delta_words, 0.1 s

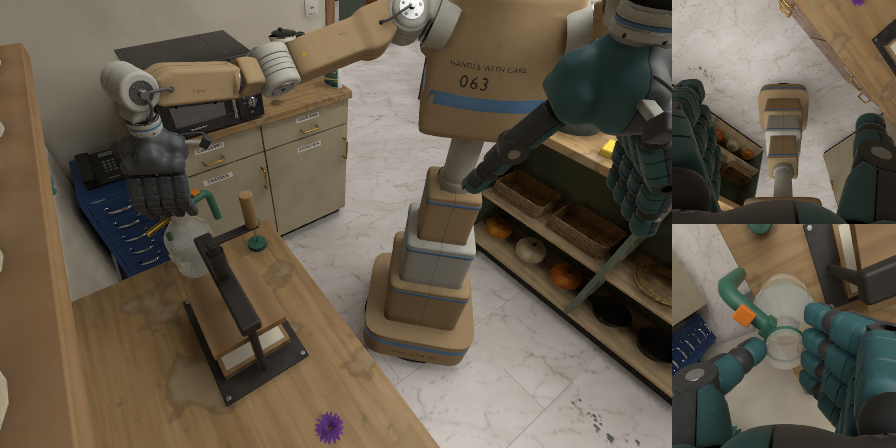R -370 544 614, -3 100 0, 17 1 -99, 38, tips 0 -33 180, 43 31 184, 14 31 184, -14 31 184, -43 31 184. L 283 287 352, 1 100 1, -98 1 19, 156, tips 0 97 180, 43 -93 183, 14 -93 183, -14 -93 183, -43 -93 183. Camera 797, 1 71 70, 100 -1 0

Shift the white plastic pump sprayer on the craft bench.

R right 6 up 4 away 1 ccw 9 close 15t500519494i500491498m500491498r500490498l500491498 L up 1 away 1 tipaway 0
